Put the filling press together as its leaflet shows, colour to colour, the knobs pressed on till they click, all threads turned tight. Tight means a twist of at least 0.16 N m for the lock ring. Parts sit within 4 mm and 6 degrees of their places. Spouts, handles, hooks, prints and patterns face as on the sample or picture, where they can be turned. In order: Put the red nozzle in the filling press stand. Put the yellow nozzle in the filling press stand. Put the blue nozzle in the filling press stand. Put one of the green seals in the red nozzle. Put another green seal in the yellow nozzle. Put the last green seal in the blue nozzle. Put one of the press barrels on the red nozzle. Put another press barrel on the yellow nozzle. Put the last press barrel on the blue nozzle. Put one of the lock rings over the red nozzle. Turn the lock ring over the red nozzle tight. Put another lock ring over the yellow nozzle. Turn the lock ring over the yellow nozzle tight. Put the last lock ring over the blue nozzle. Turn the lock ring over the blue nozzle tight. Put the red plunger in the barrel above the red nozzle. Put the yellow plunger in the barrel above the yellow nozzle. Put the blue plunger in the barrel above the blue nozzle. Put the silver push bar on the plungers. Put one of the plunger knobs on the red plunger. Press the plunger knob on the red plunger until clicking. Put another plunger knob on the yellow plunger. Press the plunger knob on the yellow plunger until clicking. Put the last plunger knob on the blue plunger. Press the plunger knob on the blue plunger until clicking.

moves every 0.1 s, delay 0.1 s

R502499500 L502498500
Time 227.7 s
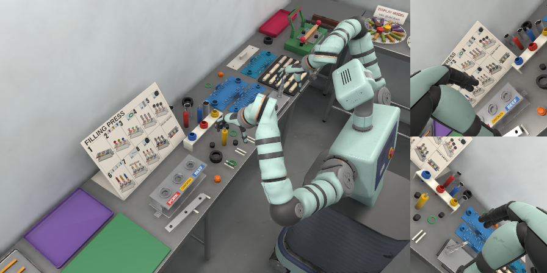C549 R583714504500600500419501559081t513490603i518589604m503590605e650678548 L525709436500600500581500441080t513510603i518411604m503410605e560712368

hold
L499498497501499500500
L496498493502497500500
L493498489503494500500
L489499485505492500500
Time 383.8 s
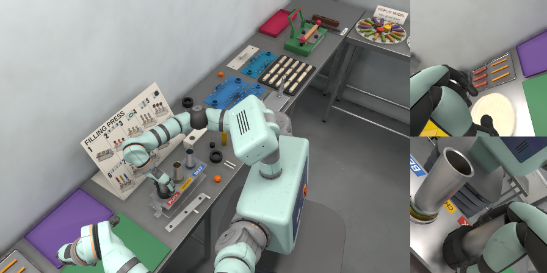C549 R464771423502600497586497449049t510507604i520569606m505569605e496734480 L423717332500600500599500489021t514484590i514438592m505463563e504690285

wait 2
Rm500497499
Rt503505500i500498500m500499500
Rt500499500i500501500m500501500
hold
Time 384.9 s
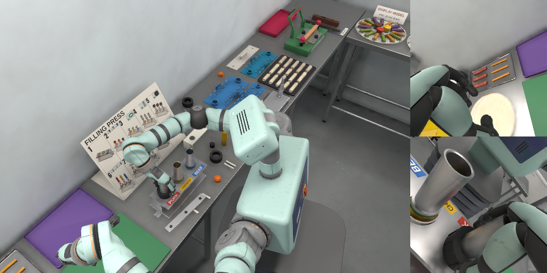C549 R464771423502600497586497449056t511504604i520573606m505572605e496734480 L423717332500600500599500489021t514484590i514438592m505463563e504690285

Rt501499500
Rt501500500m501501500
Rt501500500
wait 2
R501501501501494500500
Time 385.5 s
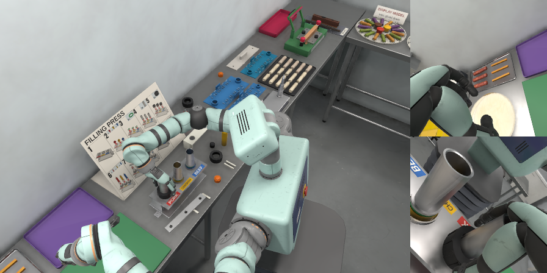C549 R464771423502600497586497449062t512502604i520576606m506577605e496734480 L423717332500600500599500489021t514484590i514438592m505463563e504690285

R501502501502485500500
R502501500501476500500
R501500500500471500500
R500499501500473501500
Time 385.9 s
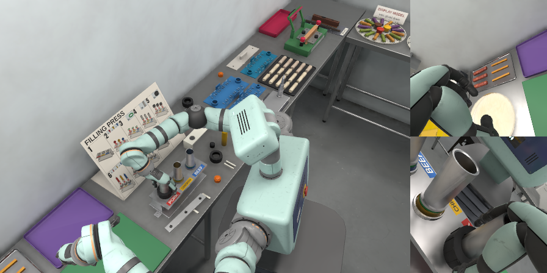C549 R465771423503600499595497468062t512502604i520576606m506577605e494728475 L424717332500600500599500489021t514484590i514438592m505463563e504690285

R501499501500478501500
R501499502500487500500
hold
R502499501
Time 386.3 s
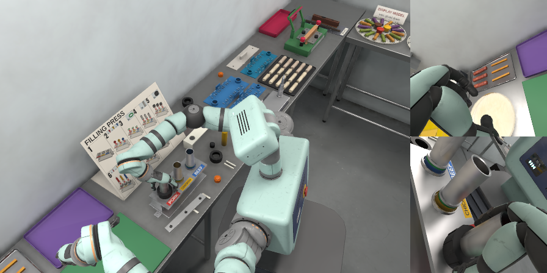C549 R464771423503600500600497499062t512502604i520576606m506577605e493720468 L423717332500600500599500489021t514484590i514438592m505463563e504690285

hold
Rt500503500i500499500m500497500
R501499500500498500500t500505500i500494500m500492500
R501499500500496500500i500491500m500495500
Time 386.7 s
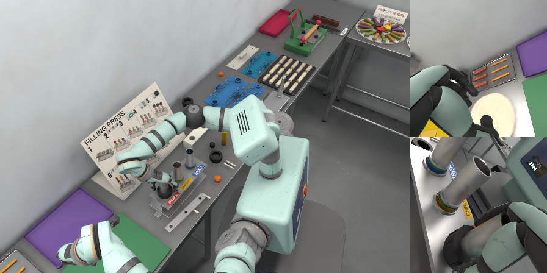C549 R464771423503600500600497500062t512502604i520576606m506577606e493720468 L423717332500600500599500489021t514484590i514438592m505463563e504690285

Rt500505500i500496500m500495500
R502500501t500504500i500501500m500499500
Rt501500500
R501499501500501500500t501507500i500497500m500496499
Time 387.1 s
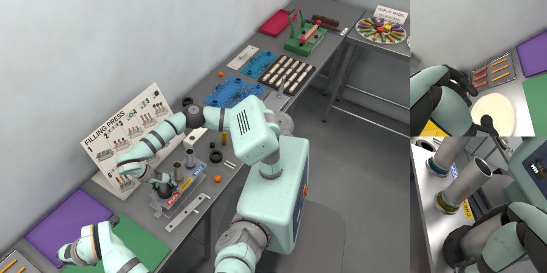C549 R464771423503600500600497503052t512507604i520571606m506571606e493719467 L424717332500600500599500489021t514484590i514438592m505463563e504690285

R502500501500506500500t501516499i500493500m500492499
R502501501500512500500t501521497i499490499m499489498
R502501501500517500500i499491499
R502501501499521501500t504522497i499490499m499489498
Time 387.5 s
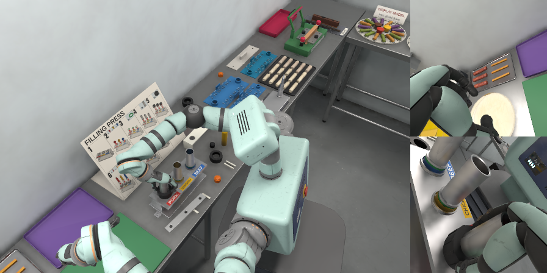C549 R464771423503600500600497494049t511508604i520570606m506570605e493721469 L423717332500600500599500489021t514484590i514438592m505463563e504690285

R502501500499523500500t507522497
R502501500500523500500t510522497e505525515
R501501500500521500500t514522498m499488498
R501501500500517500500t517522498i497491499
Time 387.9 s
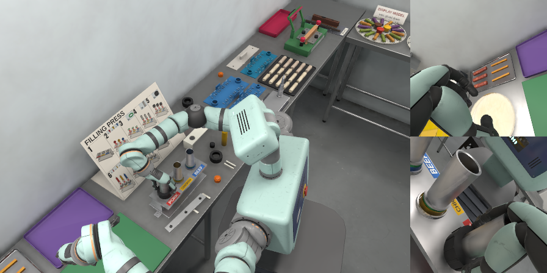C549 R464771423502600499593498464047t503509603i522569606m506570605e495729476 L423717332500600500599500489021t514484590i514438592m505463563e504689285

R501502500500510500500t518522497
hold
hold
hold
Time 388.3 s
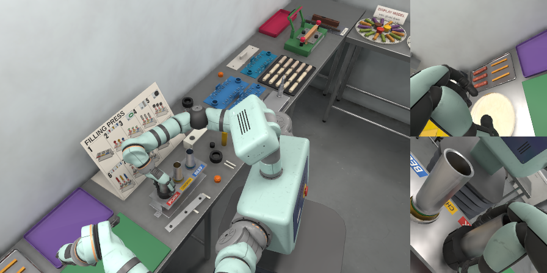C549 R464771423502600499587498451047t509509604i521569606m505569605e496733479 L423717332500600500599500489021t514484590i514438592m505463563e504690285

hold
R502501502500504500500t509516498i497493499m500493498
R502499501500505500500t503505500i499498500m500497500
R501500501500504499500t500499500i500501500m500501500
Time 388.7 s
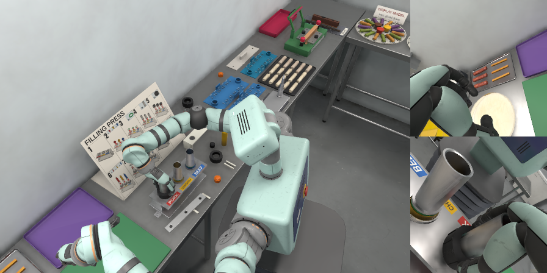C549 R464771423501600499586498450047t510509604i521569605m505569605e496733480 L423717332500600500599500489021t514484590i514438592m505463563e504690285

R501500501500501499500t500498500i501502500m500502500
R502499501500489500500t501498500i501502500m500502500
R502498501500477500500t501498500i500503500m500502500
R501497500500466500500t501495500i500505500m500505500
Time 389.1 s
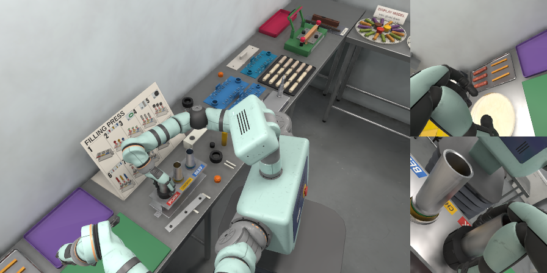C549 R464771423502600499589497454052t509507604i521571605m505571605e496732479 L423717332500600500599500489021t514484590i514438592m505463563e504690285

R501496500500458501500t502490500i499510500m500511500
R502496500500454501500t502488500i499511500m500512500
R502497500500455500500t502492500
R502497500500461500500
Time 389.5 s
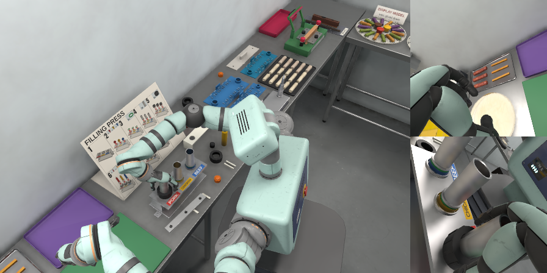C549 R464770423502600500599498512071t511498604i521581606m505581606e493717466 L423717332500600500599500489021t514484590i514438592m505463563e504689285

R502496501500470500500
R501489501500483500500
R501479501500494500500
R502468500500498500500
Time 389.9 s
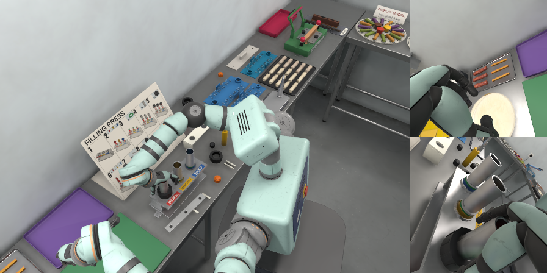C549 R464768423502600501584497554078t512494604i520584605m505585605e494707458 L423717332500600500599500489021t514484590i514438592m505463563e504689285

R503459501500498500500
R504454507500497500500
R507454515500496500500
R511467530500494500500
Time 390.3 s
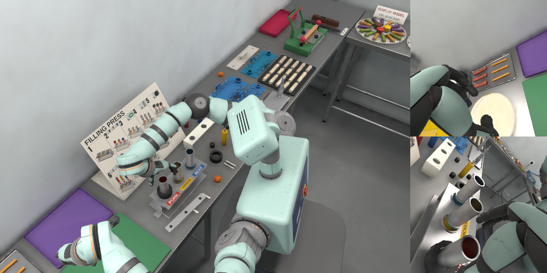C549 R464751424502600501582497557078t512494604i520584605m505585605e498694456 L423717332500600500599500489021t514484590i514438592m505463563e504689285

R515484543500491500500
R516498550500491500500
R516506551500492500500e513498546
R517510550500492500500
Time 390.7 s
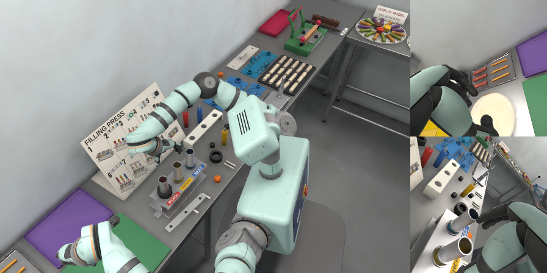C549 R470743441501600501575498566078t512494604i520584605m505585605e504683471 L423717332500600500599500489021t514484590i514438592m505463563e504690285

R517511549501492499500
R517511550501492499500
R516510550501492500500
R514510551500493500500
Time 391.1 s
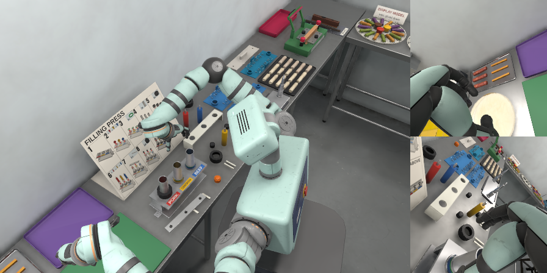C549 R476748463502600501566498575078t512494604i520584605m505585605e512683490 L423717332500600500599500489021t514484590i514438592m505463563e504689285

R512511551500493500500
R511511551501492500500
R510510551501492500500e524506526
R508510552501492500500
